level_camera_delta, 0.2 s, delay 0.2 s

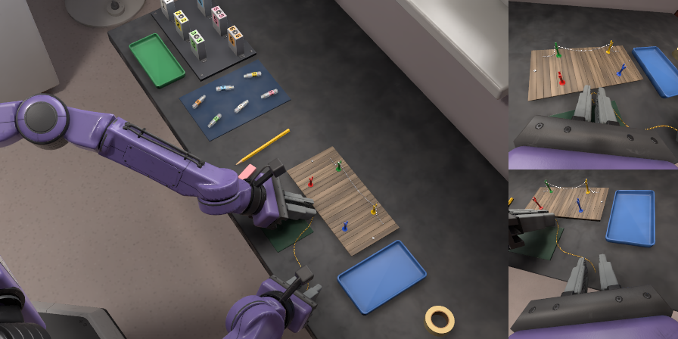R 66 1229 509, 45 67 58, 79 0 -61, 24. L 71 1231 677, 80 59 13, 17 0 -99, 13. Camera 2010, -2 85 53, 100 3 0

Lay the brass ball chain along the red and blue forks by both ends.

R500504500500501500500 L500504500500500500500
